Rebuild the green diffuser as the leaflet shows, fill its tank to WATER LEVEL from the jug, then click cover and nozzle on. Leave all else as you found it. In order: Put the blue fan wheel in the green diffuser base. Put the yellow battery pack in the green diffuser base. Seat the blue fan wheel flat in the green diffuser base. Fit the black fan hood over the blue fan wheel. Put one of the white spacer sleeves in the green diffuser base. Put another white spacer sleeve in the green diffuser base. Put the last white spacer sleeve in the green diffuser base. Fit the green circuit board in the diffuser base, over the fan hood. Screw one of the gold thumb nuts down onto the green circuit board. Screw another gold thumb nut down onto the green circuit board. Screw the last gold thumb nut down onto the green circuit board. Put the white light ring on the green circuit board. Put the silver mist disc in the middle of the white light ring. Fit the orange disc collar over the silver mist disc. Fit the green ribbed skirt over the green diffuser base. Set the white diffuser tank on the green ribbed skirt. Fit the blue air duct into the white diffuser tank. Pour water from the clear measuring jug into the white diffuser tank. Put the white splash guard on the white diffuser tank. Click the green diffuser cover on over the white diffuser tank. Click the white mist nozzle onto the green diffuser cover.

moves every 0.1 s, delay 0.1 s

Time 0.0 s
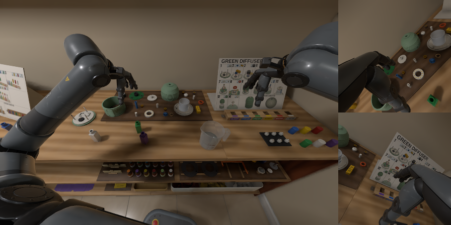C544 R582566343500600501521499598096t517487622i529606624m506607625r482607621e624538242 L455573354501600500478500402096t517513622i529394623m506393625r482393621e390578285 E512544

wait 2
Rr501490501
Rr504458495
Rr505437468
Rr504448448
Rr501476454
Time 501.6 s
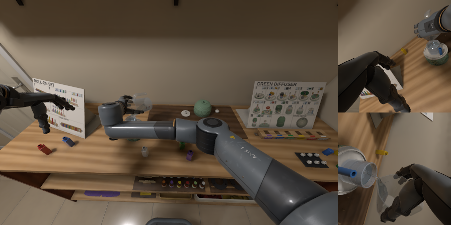C543 R453602368555558560426500568088t517496624i529603623m506599626r483600621e532573301 L396578326500600500497500400096t517513622i529394623m506393625r482393621e381591236 E502543

Ri502482504m497486500
Ri502480504m497486500
Ri502480504m497486500
Ri502480504m497486500
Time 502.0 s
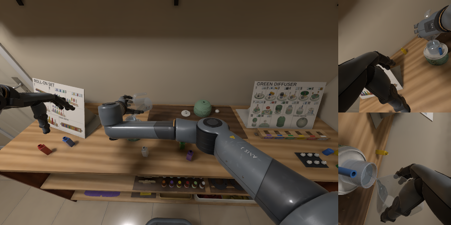C543 R453602368555558560426500568089t517496624i529604623m506599626r483600621e532573301 L396578326500600500497500400096t517513622i529394623m506393625r482393621e381591236 E502543

R500499499501500499500i502480504m497486500e498495502
R499498499503500498500i502480504m496486500e498492502
R499498499503500497500i502480504m496486500e498493501
Ri502480504m496486500
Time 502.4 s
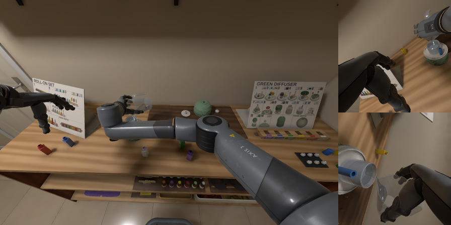C543 R453602368556555561426500568089t517496624i529604623m506598626r483600621e531571302 L396578326500600500497500400096t517513622i529394623m506393625r482393621e381591236 E502543

Ri502480504m496486500
Ri502480504m496486500
Ri502480504m496486500
Ri502480503m496486499
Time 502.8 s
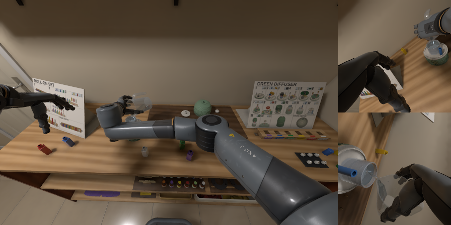C543 R452602368557555562426500568089t517496624i529604623m506598626r483600621e531571302 L396578326500600500497500400096t517513622i529394623m506393625r482393621e381591236 E502543

Ri502480503m496486499
Ri502480503m496486499
Ri502482503m496486500
Ri502483503m496486500
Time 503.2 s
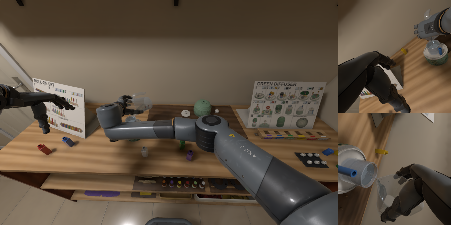C543 R452602368557555562426500568088t517496624i529602623m506598626r483600621e531571302 L396578326500600500497500400096t517513622i529394623m506393625r482393621e381591236 E502543

Ri503483503m496486500
R500499499501500499500i503483504m496486500
R499498498503500498500i503483504m496486500e497494501
R499498498503500498500i503482504m496486500e498494501
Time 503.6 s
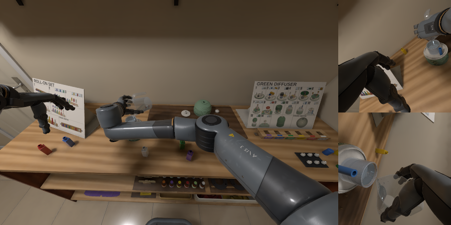C543 R452602367557554562426500568088t517496624i529603623m506599626r483600621e531571302 L396578326500600500497500400096t517513622i529394623m506393625r482393621e381591236 E502543

Ri502480504m496486500e499496501
Ri502480504m496486500
Ri502480504m496486500
Ri502480503m496486500
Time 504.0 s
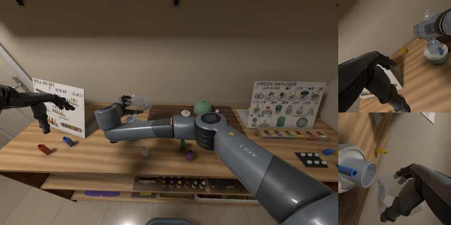C543 R452601367558552563426500568089t517496624i529604623m506599626r483600621e531569302 L396578326500600500497500400096t517513622i529394623m506393625r482393621e381591236 E502543

Ri502480504m496486500
Ri503481504m496486500
Ri503482504m496486500
Ri503480504m496486500
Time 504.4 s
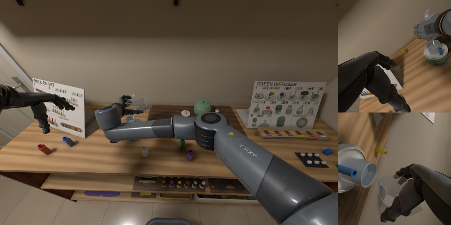C543 R452601367558552563426500568089t517496624i529604623m506599626r483600621e531569302 L396578326500600500497500400096t517513622i529394623m506393625r482393621e381591236 E502543

R500500500i502480504m496486500
R501500501497500503500i502480504m496486500
R503501502494500506500i503480504m496486500
R504501503492500507500i503480504m496486500
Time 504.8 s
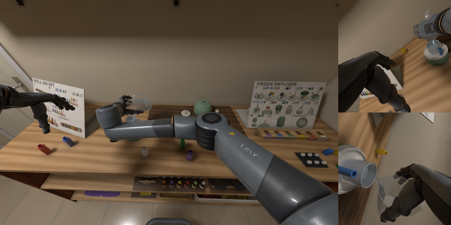C543 R452602368556556561426500567089t517496624i529604623m506599626r483600621e531569302 L396578326500600500497500400096t517513622i529394623m506393625r482393621e381591237 E502543

R504501504492500507500i503480504m496486500
R503500503494500506500i503480504m496486500
R502500501496500504500i503480503m496486499
R500500500498500502500i503480503m496486499
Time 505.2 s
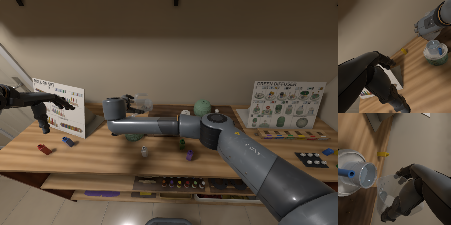C543 R454603369550568554426500567088t517496624i529603623m506598626r483600621e535570303 L396578326500600500497500400096t517513622i529394623m506393625r482393621e381591236 E502543

Ri503480503m496486499
Ri503482503m496486500
Ri503483503m496486500
Ri503483503m496486500
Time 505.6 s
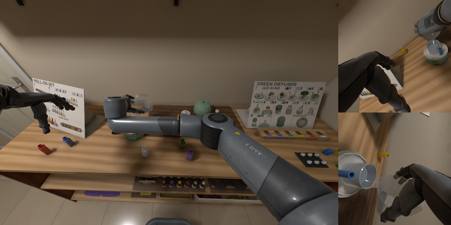C543 R454603369549568554426500567088t517496624i529602623m506599626r483600621e535570303 L396578326500600500497500400096t517513622i529394623m506393625r482393621e381591236 E502543

Ri503483504m496486500
Ri503483504m496486500
Ri503482504m496486500
Ri503480504m496486500
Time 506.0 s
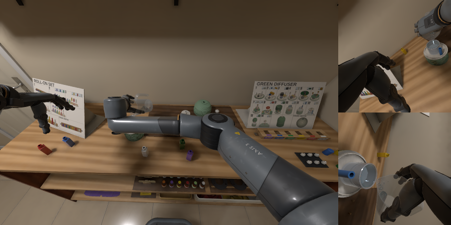C543 R454603369549568554426500567089t517496624i529604623m506599626r483600621e535570303 L396578326500600500497500400096t517513622i529394623m506393625r482393621e381591236 E502543

Ri503480504m496486500
Ri503480504m496486500
Ri503480504m496486500
Ri503480504m496486500
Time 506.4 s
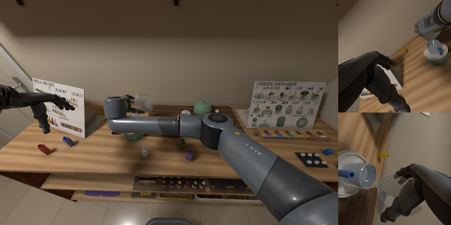C543 R454603369549568554426500567089t517496624i529604623m506599626r483600621e535570303 L396578326500600500497500400096t517513622i529394623m506393625r482393621e381591236 E502543

Ri503480504m496486500
Ri503480504m496486500
R502500501498500502500i503480504m496486500
R503500502494500505500i503480504m496486500
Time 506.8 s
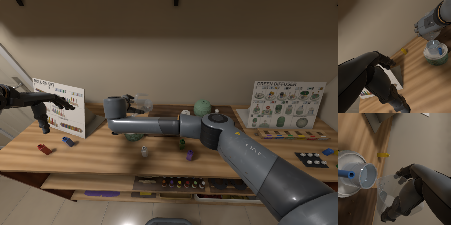C543 R454603369549569554426500567089t517496624i529604623m506599626r483600621e535570303 L396578326500600500497500400096t517513622i529394623m506393625r482393621e381591236 E502543

R504501503491500508500i503480504m496486500
R505501504490500510500i503480504m496486500
R505501505488500512500i503480503m496486499
R506501506485501513500i503480503m496486499
